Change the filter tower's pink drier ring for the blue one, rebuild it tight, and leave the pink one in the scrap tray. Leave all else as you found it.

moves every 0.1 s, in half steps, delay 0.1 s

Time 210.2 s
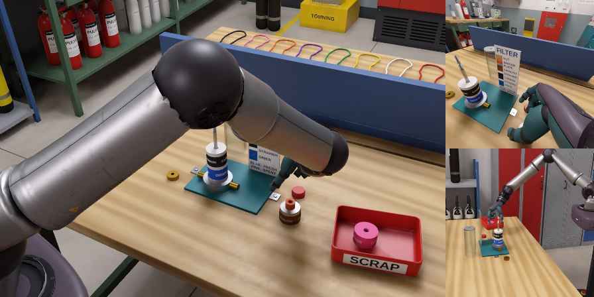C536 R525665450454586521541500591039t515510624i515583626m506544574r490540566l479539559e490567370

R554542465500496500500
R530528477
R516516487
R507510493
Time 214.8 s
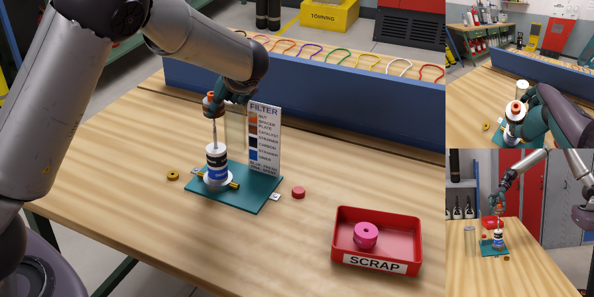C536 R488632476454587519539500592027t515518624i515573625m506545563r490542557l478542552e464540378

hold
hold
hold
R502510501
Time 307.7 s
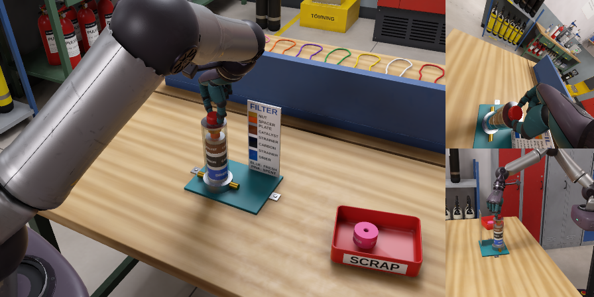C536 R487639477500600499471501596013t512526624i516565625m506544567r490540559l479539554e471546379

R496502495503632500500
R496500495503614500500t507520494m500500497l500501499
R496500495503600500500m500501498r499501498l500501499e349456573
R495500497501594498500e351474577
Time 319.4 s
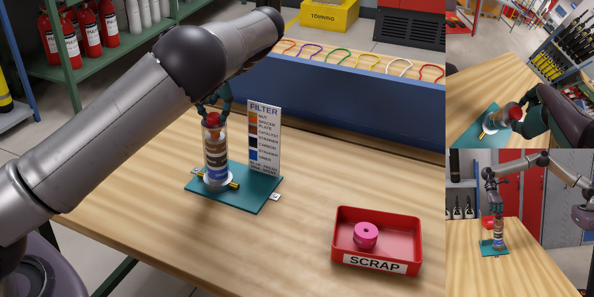C536 R487639477500600500414501550014t514526624i516565625m507544570r490540562l479540556e482561386

R501498496501660498500m500500497r500500497l500500498
R499500494501660498500
R499500494503652500500t504520494m500500497r500501497l500501498
R497500493503634500500
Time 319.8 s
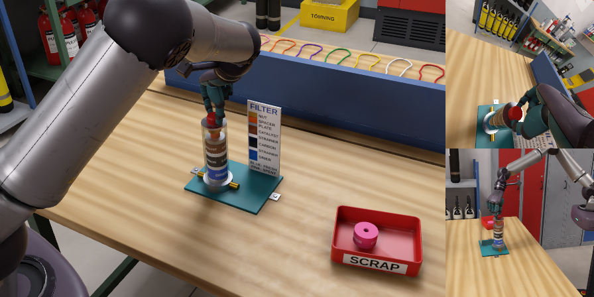C536 R487639477500600498480502598014t513526624i517565625m507544567r490540559l479540554e466542380

R499500494504616498500i501482494m500500497l500501498
R499500494501602498500t506520494m500501498r499501499e346454573
R498500496501594498500e350472575
R498500496501590498500e356488577
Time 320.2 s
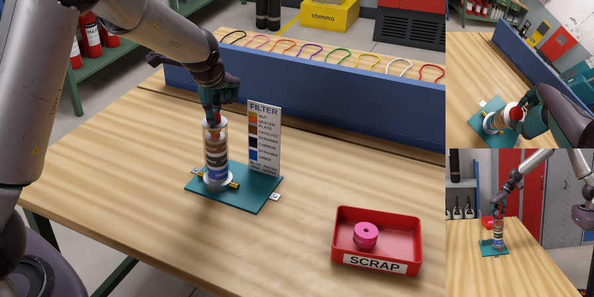C536 R487639477499600499540501591014t514526624i515565625m507544563r490541557l478541552e443533391

R497500498501590498500t505519495m500501499r500501499e361500576
R497500498500592497500
R496500499498604499500
R496498499498614499500e371548590
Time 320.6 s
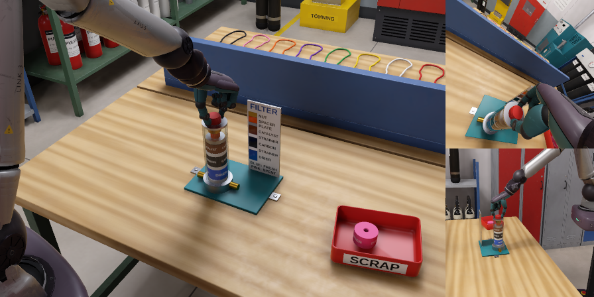C536 R487639476499600500578501563014t516527624i515566625m507545562r490542556l478541551e423534403

R496498499500630497500
R494498501500642497500t501518495r500501500
R494498501500652497500
R493498503500656497500
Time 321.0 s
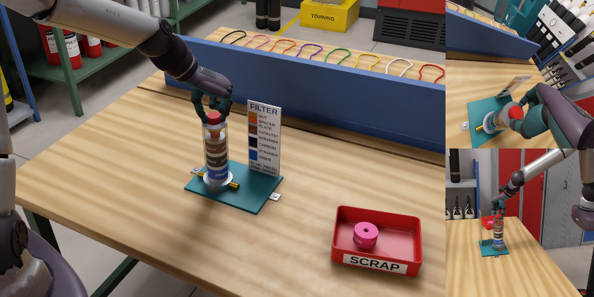C536 R487639476499600500600501500014t517526624i515565625m507545562r490543556l478541551e408545417

R493498503500658497500
R495498504498656499500
R495498504498624499500
R496498502497578500500
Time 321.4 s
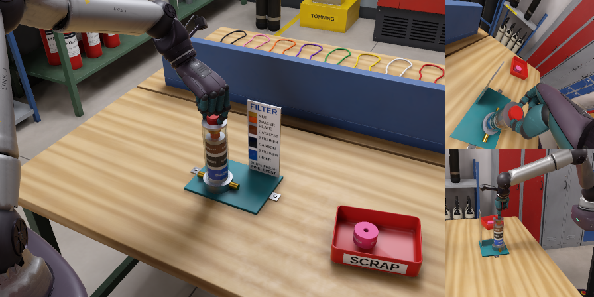C536 R486639476500600501567500426015t515526624i515565625m507545562r490543556l478541551e412562432

R497498500499538502500
hold
hold
hold
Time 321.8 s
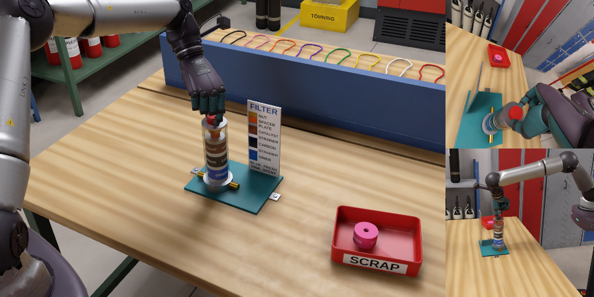C536 R486639476500600500548500412014t515526624i515565625m507545562r490543556l478541551e415565434

Rt503517495i503483495
R500498500500490500500t501508498i501492498
R500498500501450498500t500499500i500501500
R501498498501406498500t500497500i500502500
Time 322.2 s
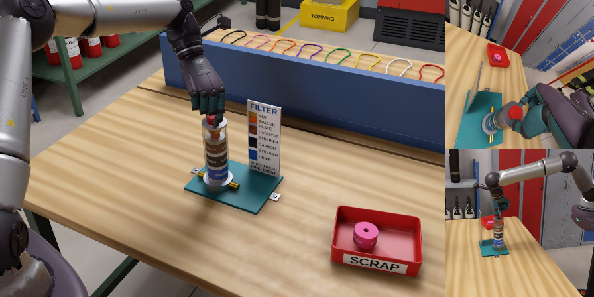C536 R486639476500600500549500413015t516526624i515566625m507545562r490543556l478541551e414564433

R501498498500370500500t500495500i500504500
R501498498500352500500t499493500i500507500m500499504r500499502l500499502
R501500498498344499500i500507500m500498507r500500504l500499503
R500500497498342499500t499497500i500504500m500498507r500499505
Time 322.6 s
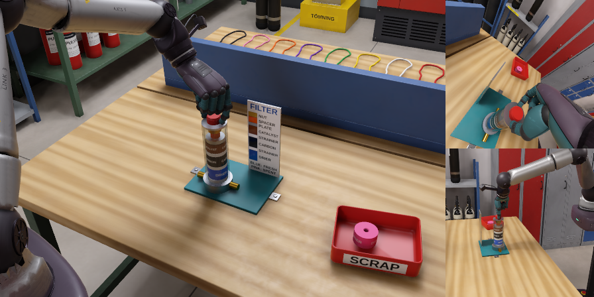C536 R487639476499600500592501461024t515520624i515573625m507545565r490542557l478541552e407549422

R498502499500352500500m499499507r500499503l501499505
R498500499501362498500r500497504
R497500500501376498500m500501503l501499504
R499498502503388500500t500501500m500501502r500499503l500500502
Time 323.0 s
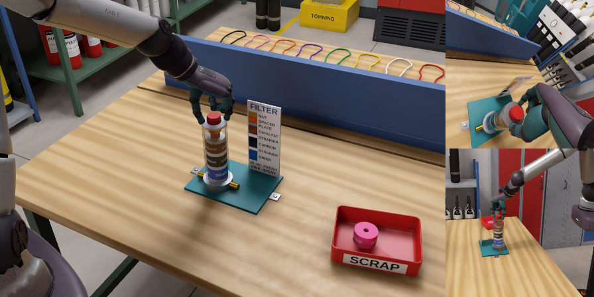C536 R487640476499600499593502537026t515518624i515575625m506543573r490540563l479539558e418536407

R499496502503400500500r500500502e632468412
R500496503503408500500i501499500m500500501l500500501e634484416
R500496503503410500500e635498419
R502496501501410498500r500501501e637512420
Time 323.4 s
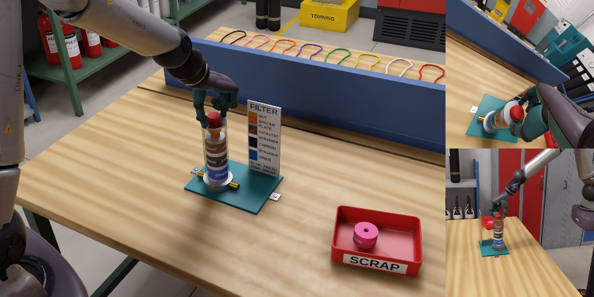C536 R487640476499600499561501579026t515519624i515576625m506544574r490540565l479539559e438532394

R500496503503410500500
R500498503502402501500i500499500e645546426
R500496503502382501500i500499500
R499496504502364501500
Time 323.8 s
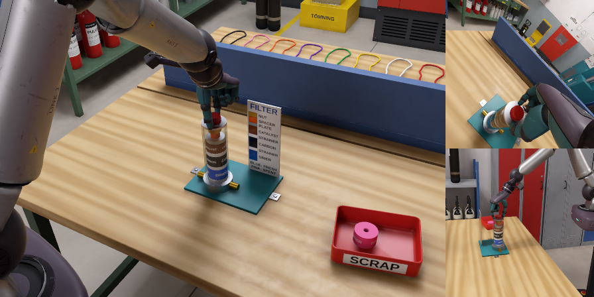C536 R487640476501600498516502599025t515519624i515575625m506544574r490541566l479539560e459538383

R500496503503350502500
R502496501503344502500
R500498500502342504500
R498500499500342503500i500501500
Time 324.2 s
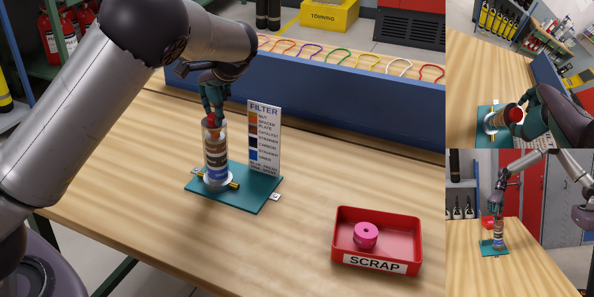C536 R486639477501600500442501581025t515519624i515574625m506544574r490541566l479539560e479556382

R497502498499342502500
R498504496497360500500t500509500i500491500
R495504497497404500500t500512500i500488500
Rt500511500i500488500
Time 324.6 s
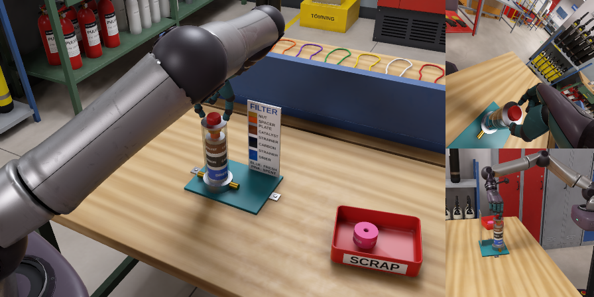C536 R487639477501600502401500515019t515523624i515570626m506544574r490541566l479539560e483572397

R495502497496482499500t500500499i500498499
R497502498496514499500t501508497i502491497m500500498r500500498l500500498
R498502499498560499500t502516495i503485495m500500497r500500497
R500500500500606500500t501515496i502487496m500500497l501500497
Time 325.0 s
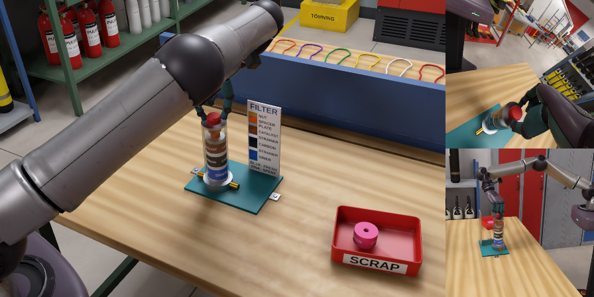C536 R486639477500600500400500505015t515525624i515566625m506544573r490541565l479539559e483572398

R500498497500636500500t502516496i502486496m500500497r500500497
R500498497500652500500t503517495i502484495m500500497r500500497l501501497
R500498497502658501500t504518495i502483495m500500497r500500497
R500500497502660501500m500500497r500500497l500500498
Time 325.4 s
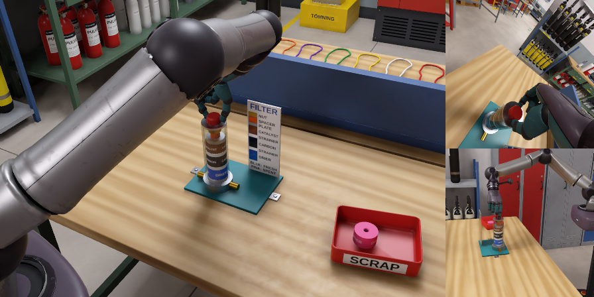C536 R487639477501600499426501567014t513526624i516566625m506544569r490540561l479540555e480556382

R498500496502660501500t504519495m500500497r500500497l500500498
R498500496503652500500
R498500496503634500500t505519495i502485495m500500497r500501498l500501498
R498500496504614498500
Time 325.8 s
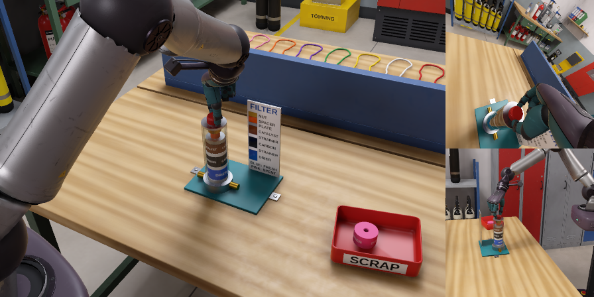C536 R487639477500600498499502600014t512526624i516565625m507544566r491540558l479540553e460538382

R498500496503602500500e348454572
R498500496501594498500t507519495m500501498r499501499l500501499e351470577
R497498498501592498500e356486577
R496498499501590498500e364500576
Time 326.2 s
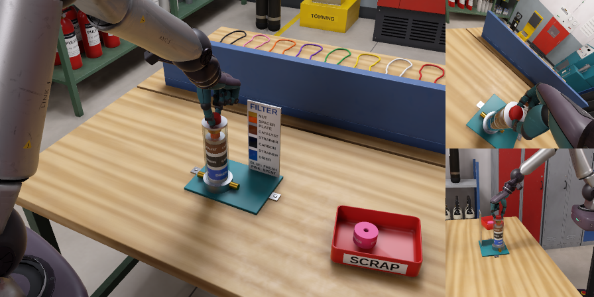C536 R487639476499600499551501586013t513527624i516566625m507545563r490542557l478541551e438533394

R496500499501592498500t505517495i501483495r500501499
R496498499500602497500
R497498500500614497500
R497498500498628496500e385566595
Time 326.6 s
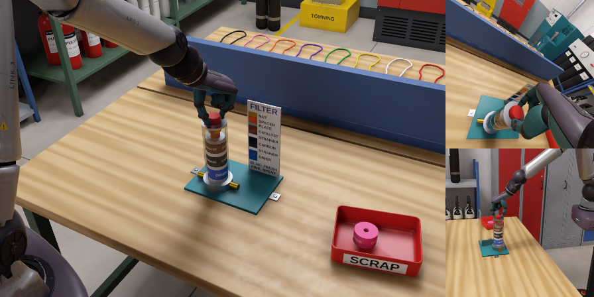C536 R487639476498600500586502551014t515527624i515566625m507545563r490543556l478542551e419536406

R497498500501642496500
R496498502499652494500
R496498502500656497500
R495498504500658497500
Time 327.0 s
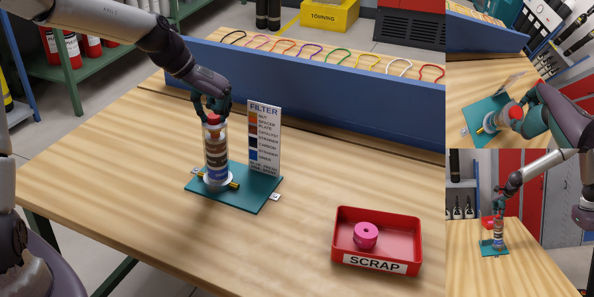C536 R487639476499600500598501479014t515526624i515565625m507545562r490543556l478542551e408549421

R496498502498658499500
R496498502498626499500
hold
R497498500498538499500
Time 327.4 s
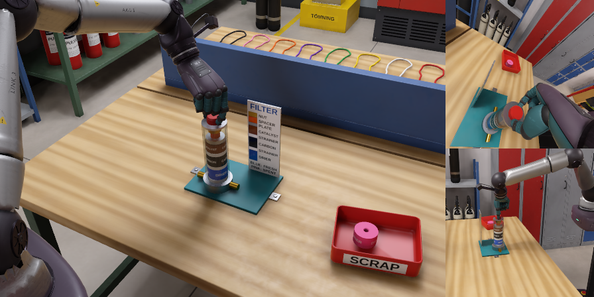C536 R486639476500600501556501417014t515527624i515566625m507545562r490543556l478542551e414563433

hold
hold
hold
R500498500500498500500t503516496i503485496
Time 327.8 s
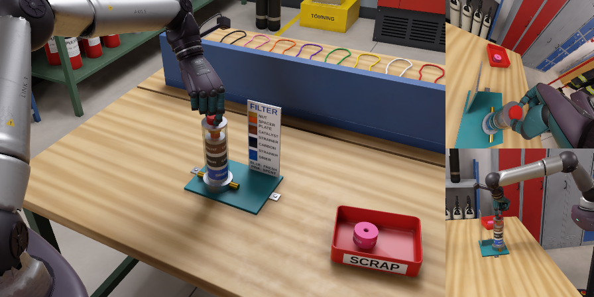C536 R486639476501600500547500412014t515527624i515566625m507545562r490543556l478542551e415565434

R500498500500490500500t501507498i501493498
R501498498500454500500t500499500i500501500
R503498500500414500500t500497500i500502500
R502498497500380500500t500496500i500504500
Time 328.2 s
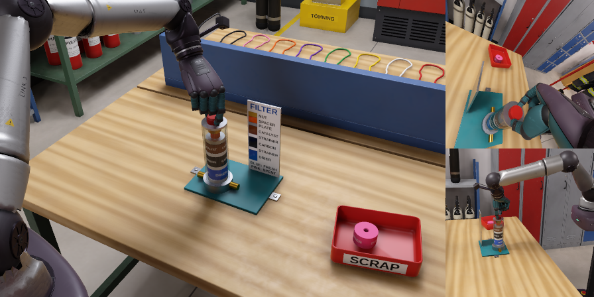C536 R486639476500600500557500418017t515525624i515568625m507545562r490543556l478542551e412561431

R501498498500364500500t499494500i500506500m500499504r500498502l500499502
R500500497498358499500t499495500i500506500m500498507r500498506l500499503
R500500497498356499500i500503500m500499509r500500505l501497504
R498502499500354500500i500501500r500500503l501499505
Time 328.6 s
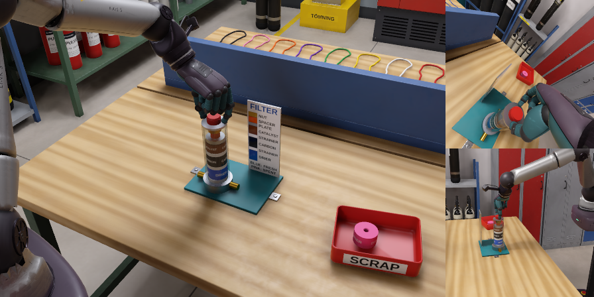C536 R487639476500600500596500474025t515519624i515574625m507543568r490541560l478541553e407547419

R500502500500356500500m500501504r500500502l500500503
R500500500501370498500m500500502r500500502l500500503
R499498502501386498500m500500502r500500502
R499496502503398500500r500500502e624462413
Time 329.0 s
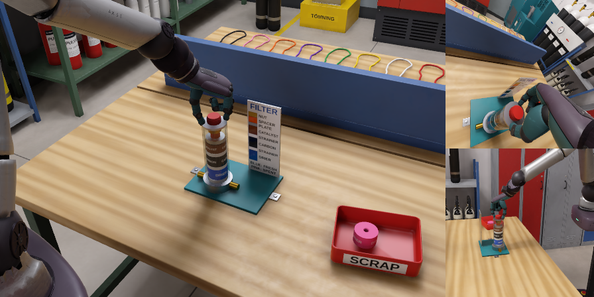C536 R487640476499600499589502546026t515518624i515575625m507543573r490541563l478539558e420535405

R499496502503406500500r500500502l500500501
R502496501503410500500e636492417
R502496501503412500500r500499501e637506420
R500496503503428500500t500511500i501500500r500499501
